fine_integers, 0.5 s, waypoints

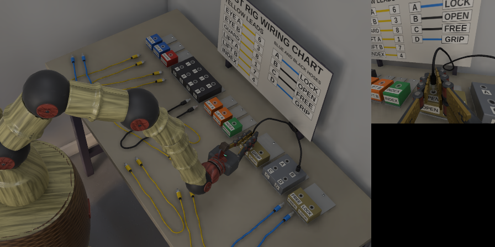R 770 165 87, 78 61 -12, 62 -78 3, 13. Base. Camera 354 -866 1502, 11 62 -78, 99 -17 1
76981,16525,8687,-19596,-7171,-17534,1269,0,0,0

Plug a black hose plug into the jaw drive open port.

76930,16445,7517,-19603,-7161,-17538,30,10,-1,0
